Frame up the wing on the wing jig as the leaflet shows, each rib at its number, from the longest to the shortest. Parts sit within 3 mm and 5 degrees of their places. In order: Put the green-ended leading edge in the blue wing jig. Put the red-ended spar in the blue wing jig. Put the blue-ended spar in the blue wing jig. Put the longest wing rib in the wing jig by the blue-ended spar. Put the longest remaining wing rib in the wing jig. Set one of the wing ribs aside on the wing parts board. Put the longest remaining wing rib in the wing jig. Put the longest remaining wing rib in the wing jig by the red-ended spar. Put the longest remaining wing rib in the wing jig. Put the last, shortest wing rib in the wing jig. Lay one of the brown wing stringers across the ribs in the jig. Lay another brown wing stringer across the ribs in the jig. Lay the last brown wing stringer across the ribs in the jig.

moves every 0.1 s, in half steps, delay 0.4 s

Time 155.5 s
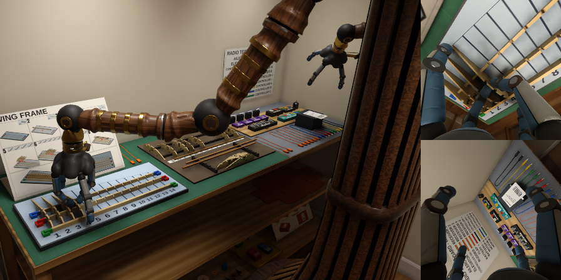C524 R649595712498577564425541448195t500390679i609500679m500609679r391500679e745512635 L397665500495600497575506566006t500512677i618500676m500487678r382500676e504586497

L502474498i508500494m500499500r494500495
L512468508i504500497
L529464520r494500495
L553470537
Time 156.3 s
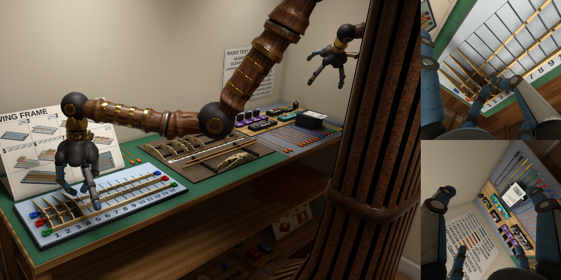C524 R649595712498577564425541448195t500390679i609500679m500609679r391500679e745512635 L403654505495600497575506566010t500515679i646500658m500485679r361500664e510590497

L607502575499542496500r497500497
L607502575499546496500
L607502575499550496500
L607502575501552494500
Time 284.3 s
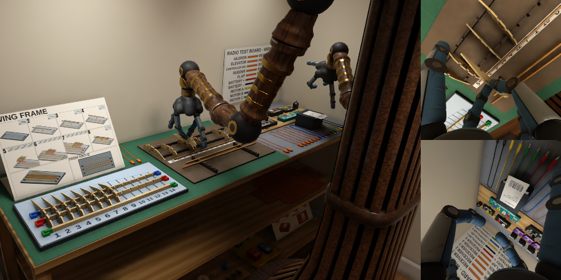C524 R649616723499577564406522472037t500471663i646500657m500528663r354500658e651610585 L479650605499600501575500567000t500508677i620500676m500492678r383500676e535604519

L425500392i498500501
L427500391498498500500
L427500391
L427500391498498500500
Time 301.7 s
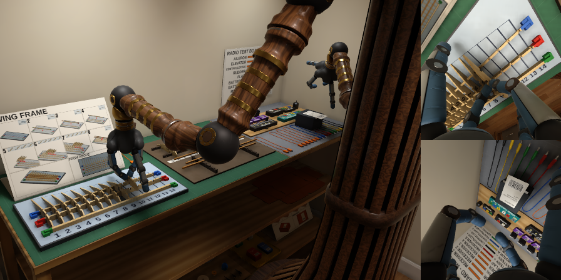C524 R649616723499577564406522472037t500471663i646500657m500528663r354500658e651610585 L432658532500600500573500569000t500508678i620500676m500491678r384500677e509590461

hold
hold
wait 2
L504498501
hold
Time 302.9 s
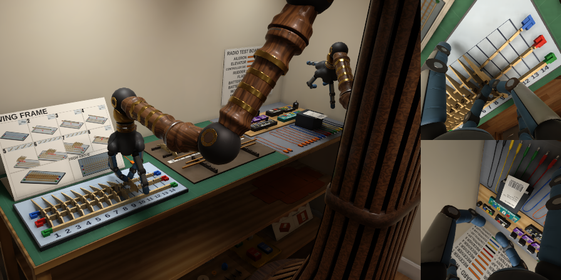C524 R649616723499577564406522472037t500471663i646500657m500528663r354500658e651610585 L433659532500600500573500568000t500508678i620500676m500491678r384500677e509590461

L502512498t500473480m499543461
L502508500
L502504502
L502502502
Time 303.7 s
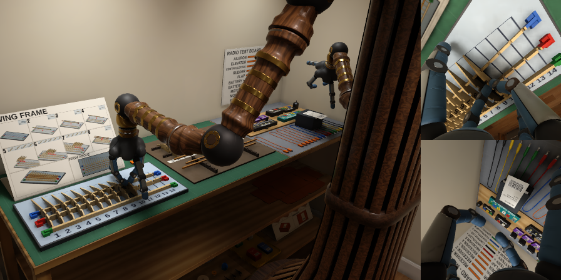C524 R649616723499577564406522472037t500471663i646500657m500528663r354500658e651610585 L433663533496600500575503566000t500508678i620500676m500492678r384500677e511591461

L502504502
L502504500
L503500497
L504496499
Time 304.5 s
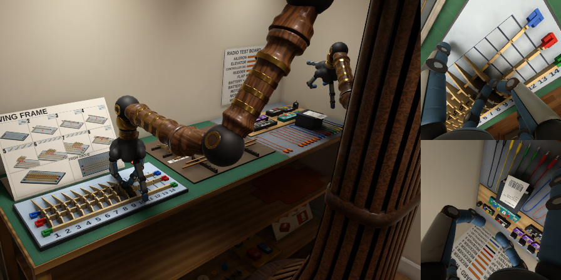C524 R649616723499577564406522472037t500471663i646500657m500528663r354500658e651610585 L433665532496600500575503566000t500508678i620500676m500492678r384500677e512592461

Lt500486491m500525483
Lt500501500m500501500
Lm500499500
Lt500501500m500498500
Lt500501499m500498499
Lt500502499m500498499
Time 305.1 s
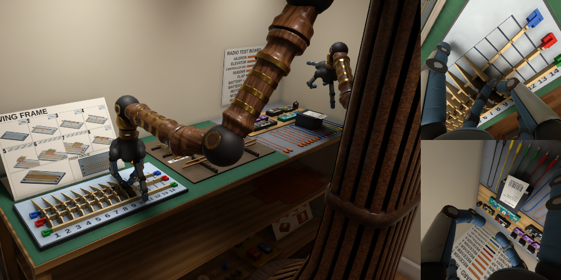C524 R649616723499577564406522472037t500471663i646500657m500528663r354500658e651610585 L433665532496600500575503566000t500508678i620500676m500491678r384500677e512592461

Lt500502499m500498499
hold
L502496500t500501501i512500493m500498501r486500493
L502492500t500502501i515500491r481500489
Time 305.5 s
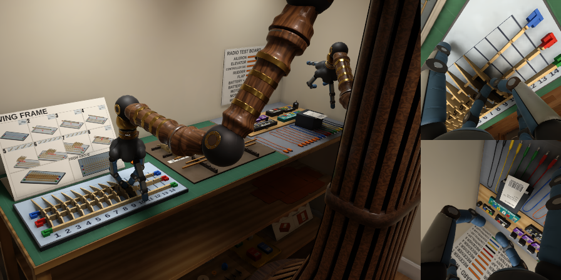C524 R649616723499577564406522472037t500471663i646500657m500528663r354500658e651610585 L433665532496600500575503566003t500511678i620500676m500488678r384500677e512592461

L502486500i515500490e491494496
L502482500i512500491m500499500r486500490e490492494
L502478500i511500491r487500490
L502472498i510500492
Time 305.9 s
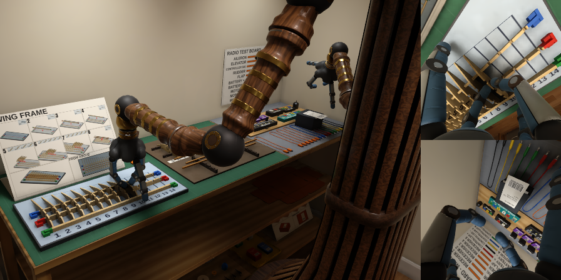C524 R649616723499577564406522472037t500471663i646500657m500528663r354500658e651610585 L433664532496600500575503566007t500513678i625500673m500486678r377500674e512592461

L508468510r493500495
L521466530
L537472557i501500499e491504523
L550480579e490508537
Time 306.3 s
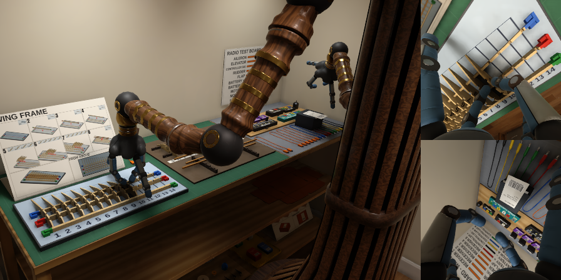C524 R649616723499577564406522472037t500471663i646500657m500528663r354500658e651610585 L433660532496600500575503566009t500514678i641500662m500485679r359500662e511591460

L560490595r499500499e493514551
L566496604500500498500e493514559
L569498608e489512564
L569498608500500498500e490510566
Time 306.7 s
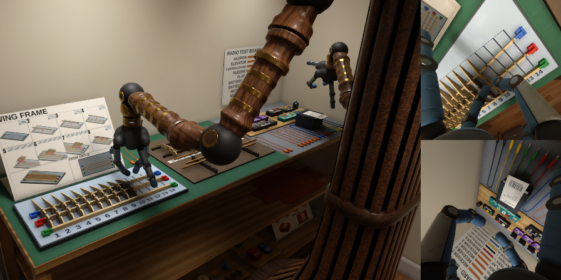C524 R649616723499577564406522472037t500471663i646500657m500528663r354500658e651610585 L438654541496600500575503566010t500514678i646500658m500485679r355500658e510592465

L569500608e489506570
L569500608502500498500e487502570
L563498609e463486565
L558498612e425456561
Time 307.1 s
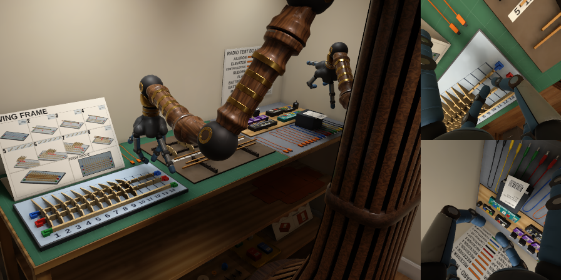C524 R649616723499577564406522472037t500471663i646500657m500528663r354500658e651610585 L452653564497600499575503567010t500514678i646500658m500485679r355500659e508595478

L533498612502500500500e402434569
L501498606503500497500e422440585
L474498598e452454590
L456502581e475466583
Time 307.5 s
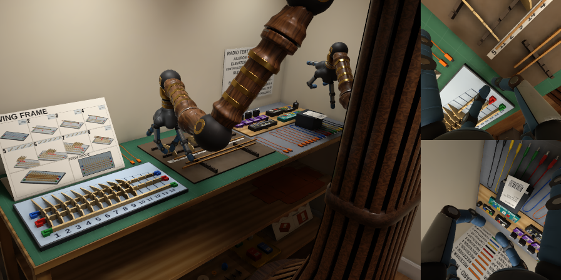C524 R649616723499577564406522472037t500471663i646500657m500528663r354500658e651610585 L467654589499600499574502567010t500514678i646500658m500485679r355500659e499590493

L452510560e488476568
L464522532
L480526513
L490520500
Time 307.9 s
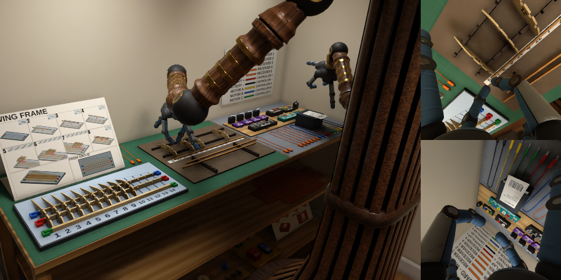C524 R649616723499577564406522472037t500471663i646500657m500528663r354500658e651610585 L466654612500600498574501567010t500515678i646500658m500485679r355500659e486579513

L495512497
hold
hold
hold
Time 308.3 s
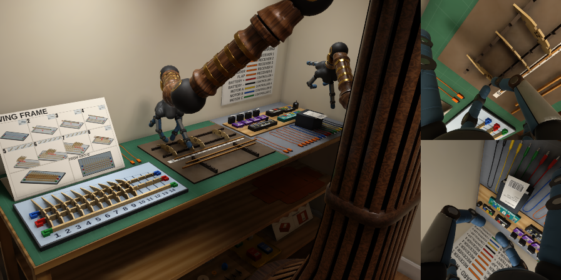C524 R649616723499577564406522472037t500471663i646500657m500528663r354500658e651610585 L460659619500600499574500567010t500514678i646500658m500485679r355500659e486578519

hold
hold
hold
L499498496
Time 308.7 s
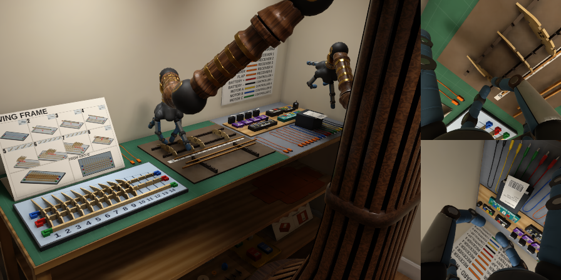C524 R649616723499577564406522472037t500471663i646500657m500528663r354500658e651610585 L459660619500600500574500567010t500514678i646500658m500485679r355500659e487578519

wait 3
L501510496
L501520494
L501522496
L500518498
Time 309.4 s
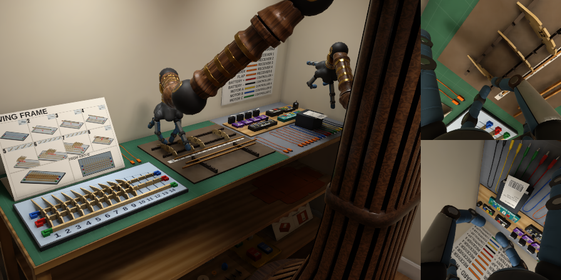C524 R649616723499577564406522472037t500471663i646500657m500528663r354500658e651610585 L459660619500600500574500567010t500514678i646500658m500485679r355500659e487578518

L502514498
L502510498
hold
hold
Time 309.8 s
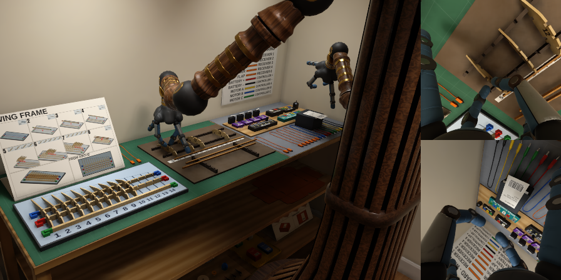C524 R649616723499577564406522472037t500471663i646500657m500528663r354500658e651610585 L459664618500600500574500567010t500514678i646500658m500485679r355500659e488579519

hold
Lt500496500m500504500
hold
Lt500496500m500505500
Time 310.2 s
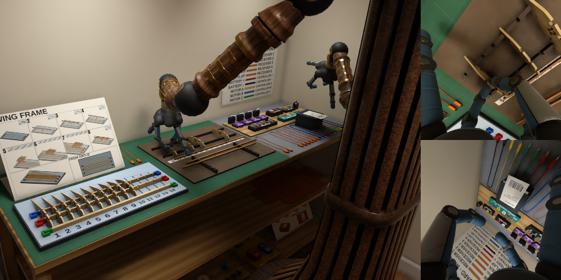C524 R649616723499577564406522472037t500471663i646500657m500528663r354500658e651610585 L459666618500600500574500567010t500514678i646500658m500485679r355500659e488580519

Lt500496500m500505500
Lt500496500m500505500
Lt500495496i499500501m500509494r499500499
Lt500483488i494500505m500526480r502500502
Lt500473479i493500506m500540465r506500505
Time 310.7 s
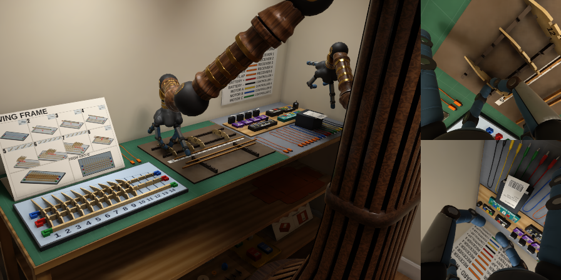C524 R649616723499577564406522472037t500471663i646500657m500528663r354500658e651610585 L459666618500600500574500567002t500511679i646500658m500489679r355500659e488580519

Lt500471477i492500506m500541463r509500507
Lt500472478i492500506r509500507
L502492498i492500506r507500505
L502480498i492500505
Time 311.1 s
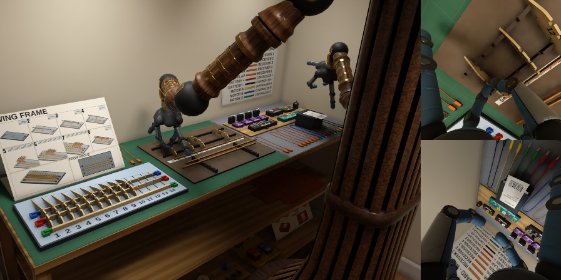C524 R649616723499577564406522472037t500471663i646500657m500528663r354500658e651610585 L459666618500600500574500567000t500509678i643500660m500491678r357500660e488580519

L501462496i492500505r501500501e485488497
L505444493i492500505
L520438477i492500505
L544446449i491500505
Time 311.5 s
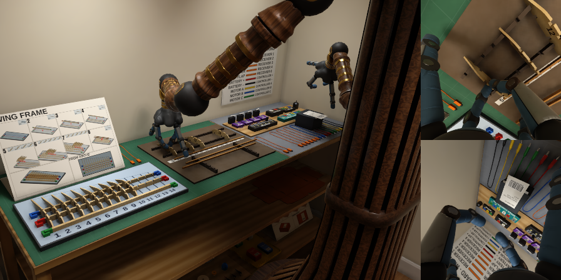C524 R649616723499577564406522472037t500471663i646500657m500528663r354500658e651610585 L459665618500600500574500567000t500508677i634500667m500491678r371500671e488580519

L553464423e521532428
L541486405e529532416
L519498393i496500502e532528413
L490502388498498498500e528518414
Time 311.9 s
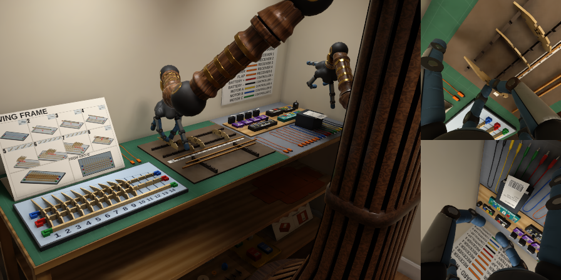C524 R649616723499577564406522472037t500471663i646500657m500528663r354500658e651610585 L462654615499600500574500567000t500508677i624500673m500491678r371500671e488581510

L462502385e518508416
L448502386e513500421
L440500386e508492425
L438500385498498498500e506486427
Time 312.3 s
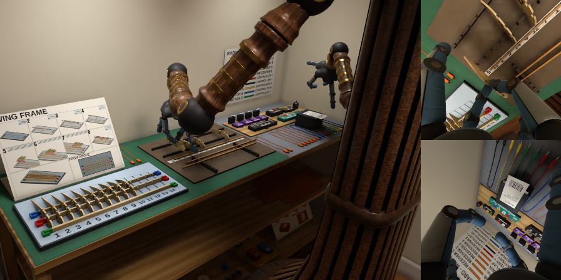C524 R649616723499577564406522472037t500471663i646500657m500528663r354500658e651610585 L469650594499600501574500567000t500508677i618500676m500491678r371500671e495588490

L438500387e507484431
L439500389e506484435
L442502394e506482441
L451510408e506484454
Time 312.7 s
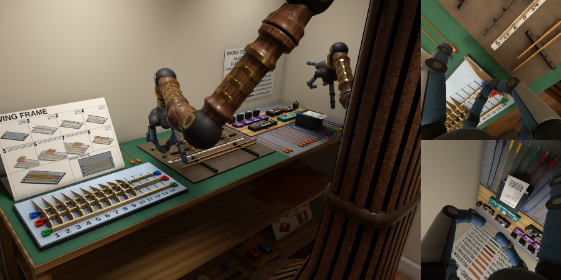C524 R649616723499577564406522472037t500471663i646500657m500528663r354500658e651610585 L457650570499600501574500567000t500508677i616500677m500491678r371500671e499587471

L461518427e505488466
L476528454
L489530478498498500500
L499522494
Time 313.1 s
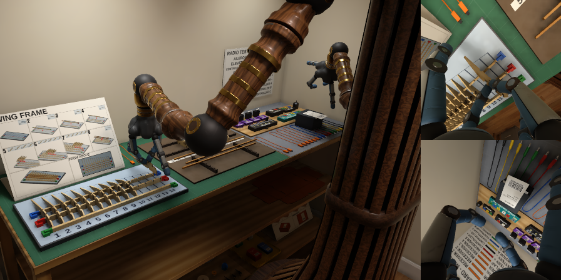C524 R649616723499577564406522472037t500471663i646500657m500528663r354500658e651610585 L443651546500600501573500568000t500508677i616500677m500491678r371500671e502584457

L502510500
L504502499
L504500499
hold
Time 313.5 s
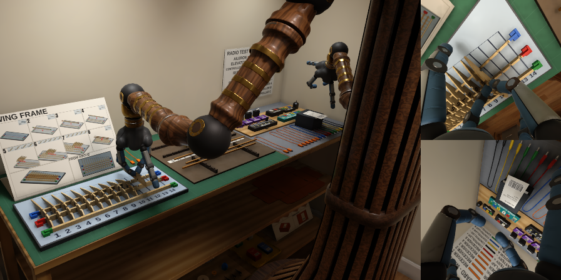C524 R649616723499577564406522472037t500471663i646500657m500528663r354500658e651610585 L439658537500600500573500568000t500508677i616500677m500491678r371500671e503584455

hold
hold
hold
hold
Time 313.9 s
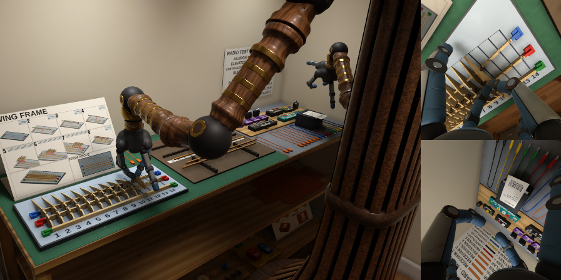C524 R649616723499577564406522472037t500471663i646500657m500528663r354500658e651610585 L439659537500600500573500568000t500508677i616500677m500491678r371500671e503584455

L504496501
hold
L502498502
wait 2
L502506500497504505500
L502512500494506510500
